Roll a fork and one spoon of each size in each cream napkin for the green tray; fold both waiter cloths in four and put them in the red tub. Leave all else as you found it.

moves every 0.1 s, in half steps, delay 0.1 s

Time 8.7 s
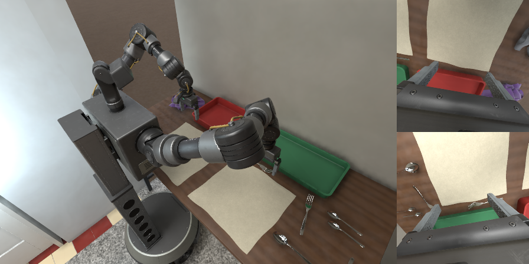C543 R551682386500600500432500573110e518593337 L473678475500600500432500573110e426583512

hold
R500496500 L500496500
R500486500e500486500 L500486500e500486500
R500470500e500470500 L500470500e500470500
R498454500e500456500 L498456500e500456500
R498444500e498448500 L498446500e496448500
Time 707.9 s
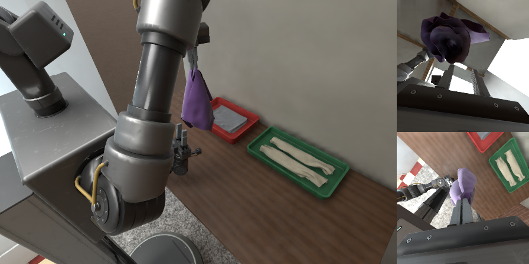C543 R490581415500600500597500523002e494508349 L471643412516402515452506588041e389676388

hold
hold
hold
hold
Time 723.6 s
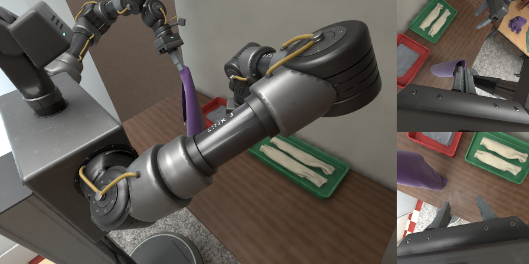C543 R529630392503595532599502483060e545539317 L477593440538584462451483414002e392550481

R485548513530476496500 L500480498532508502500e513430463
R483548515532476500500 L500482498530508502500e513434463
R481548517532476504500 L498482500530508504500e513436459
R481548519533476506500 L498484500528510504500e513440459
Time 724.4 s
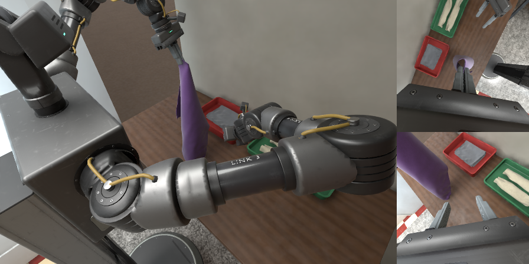C543 R523648399487575565599503516060e556568303 L477586440533594493442515420002e396525466

R480548522533476508500 L500484500530510502500e508446449
R479546520531476506500 L498484500528508502500e508452451
R481544517529478506500 L498486500526508504500
R485534515524484504500 L498488500520506502500
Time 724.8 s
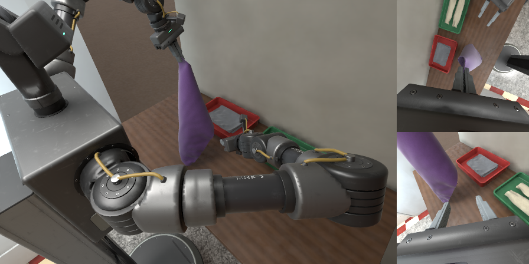C543 R519657402474560575595503531060e558585298 L477584440531595509437528428002e398516457

R491524511518488503500 L500492502514506501500
R494512506
hold
hold
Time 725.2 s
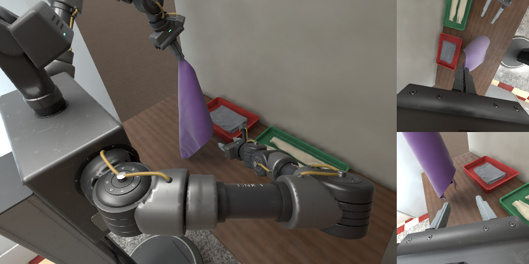C543 R517662404466550580592500539060e557594298 L477582439531594517434534433002e399512453

hold
hold
hold
hold
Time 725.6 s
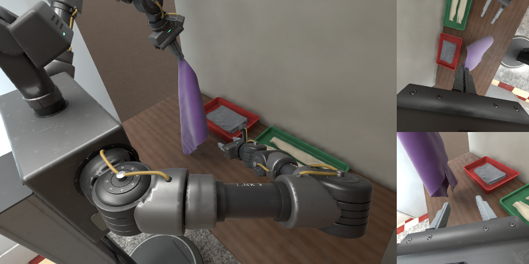C543 R517662405466550580592500540060e557594298 L477582440531594517434534433002e399512453

hold
hold
hold
hold
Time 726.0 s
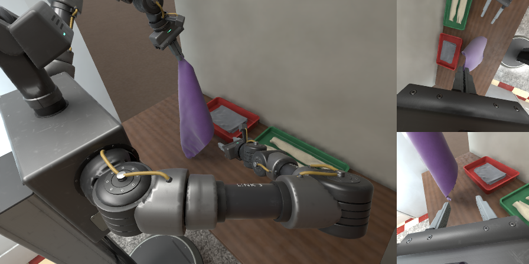C543 R517662405466550580592500540060e557594298 L477582440531594517434534433002e399512453

hold
hold
hold
hold
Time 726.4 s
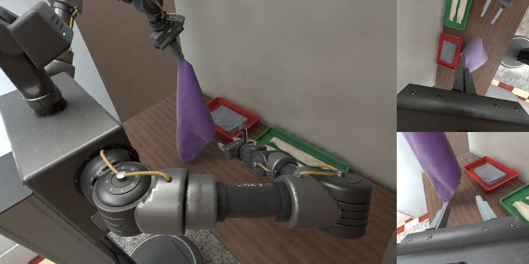C543 R517662405466550580592500540060e557594298 L477582440531594517434534433002e399512453

hold
hold
hold
hold
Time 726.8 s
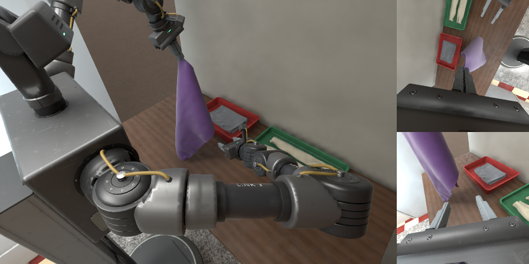C543 R517662405466550580592500540060e557594298 L477582440531594517434534433002e399512453

hold
hold
hold
hold
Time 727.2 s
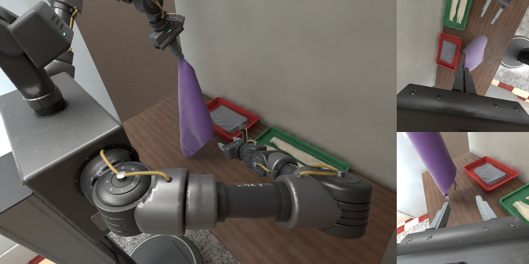C543 R517662405466550580592500540060e557594298 L477582440531594517434534433002e399512453

hold
hold
hold
hold
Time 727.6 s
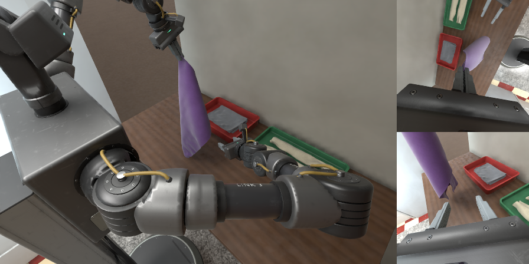C543 R517662405466550580592500540060e557594298 L477582440531594517434534433002e399512453

hold
hold
hold
hold
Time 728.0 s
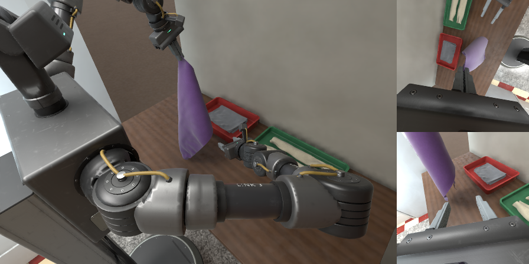C543 R517662405466550580592500540060e557594298 L477582440531594517434534433002e399512453

hold
hold
hold
hold
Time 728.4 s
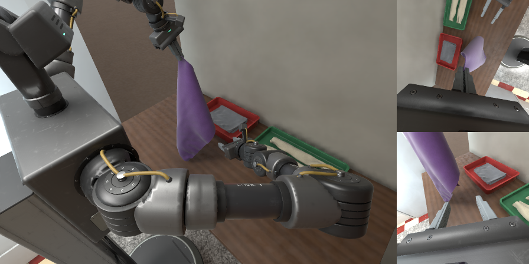C543 R517662405466550580592500540060e557594298 L477582440531594517434534433002e399512453

hold
hold
hold
hold
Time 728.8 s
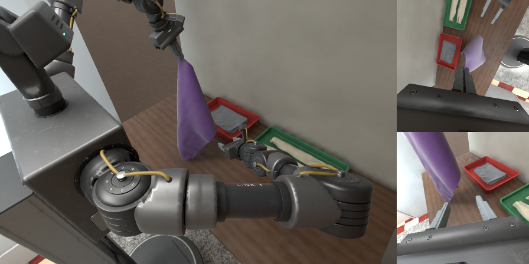C543 R517662405466550580592500540060e557594298 L477582440531594517434534433002e399512453

hold
hold
hold
hold
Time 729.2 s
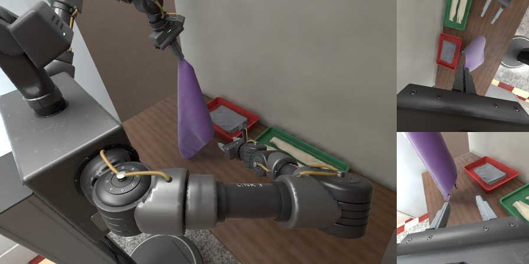C543 R517662405466550580592500540060e557594298 L477582440531594517434534433002e399512453

hold
hold
hold
hold
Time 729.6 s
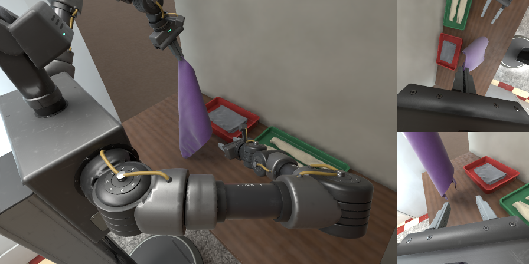C543 R517662405466550580592500540060e557594298 L477582440531594517434534433002e399512453

hold
hold
hold
hold
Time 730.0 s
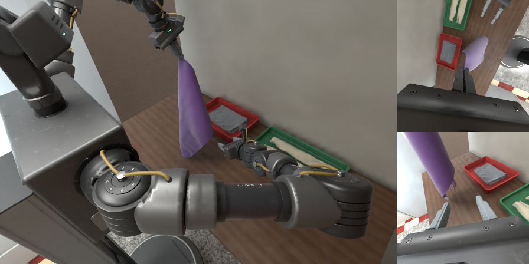C543 R517662405466550580592500540060e557594298 L477582440531594517434534433002e399512453

hold
hold
hold
hold
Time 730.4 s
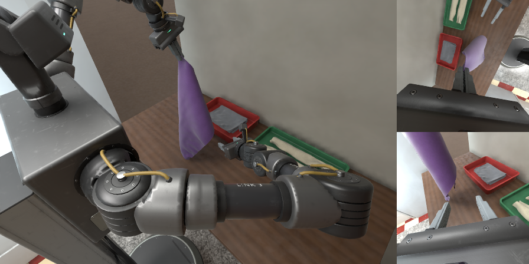C543 R517662405466550580592500540060e557594298 L477582440531594517434534433002e399512453

hold
hold
hold
hold
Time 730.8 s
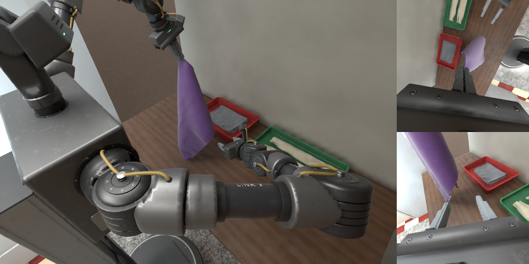C543 R517662405466550580592500540060e557594298 L477582440531594517434534433002e399512453

hold
hold
hold
hold
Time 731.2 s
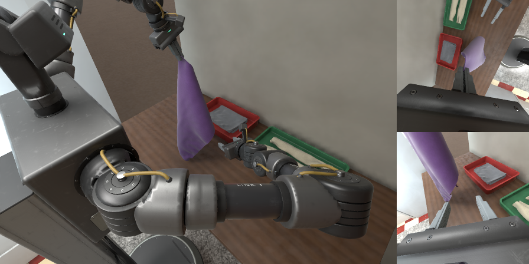C543 R517662405466550580592500540060e557594298 L477582440531594517434534433002e399512453

hold
hold
hold
hold
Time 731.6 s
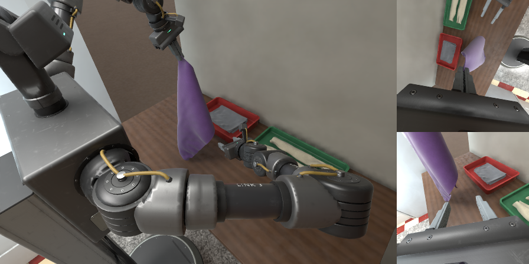C543 R517662405466550580592500540060e557594298 L477582440531594517434534433002e399512453

hold
hold
hold
hold
